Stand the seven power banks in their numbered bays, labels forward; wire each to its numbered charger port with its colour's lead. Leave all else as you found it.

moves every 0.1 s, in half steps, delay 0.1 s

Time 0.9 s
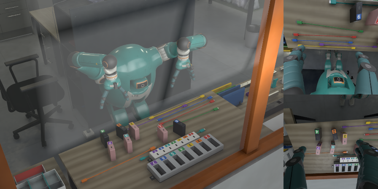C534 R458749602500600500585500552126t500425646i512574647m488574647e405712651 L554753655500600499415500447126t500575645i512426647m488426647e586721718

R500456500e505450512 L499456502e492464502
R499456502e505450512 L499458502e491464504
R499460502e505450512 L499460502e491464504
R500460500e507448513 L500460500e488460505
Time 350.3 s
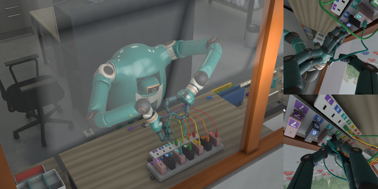C534 R526774555549587505522482596000t500496643i512512647m488498642e436758575 L531748567434554448573528438036t500527630i512474631m488474631e597705666

R497500501500502500500 L506494505
R495502502500506500500 L514488512
R489504504504512500500 L523480521
R482504509509522500500 L533472528500502500500
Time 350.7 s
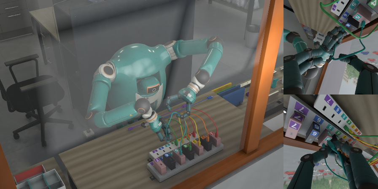C534 R526774556550587503525482595000t500496643i512512647m488498642e435758575 L534747569435554448573528438036t500528630i512474631m488474631e599704668

R473506513512532499500 L536470531500508496500
R465510516514540498500 L530476533496518489500t500499499i500500499
R461510519516544499500 L518484531494528481500
R461512519518546500500 L509490531492540476500
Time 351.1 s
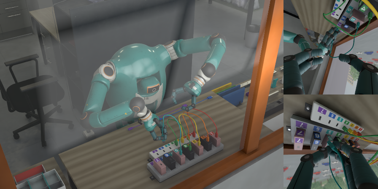C534 R518776559550586497552472581000t500496643i512512647m488498642e425761578 L541741577433558455567521428036t500527629i512474631m488474631e603702674

R468516515519546498500 L501494530491548473500
R478522513519546498500 L498500530490552470500e480492478
R489528508518546500500 L498498530489552468500
R500536504516546499500 L496498530489552468500
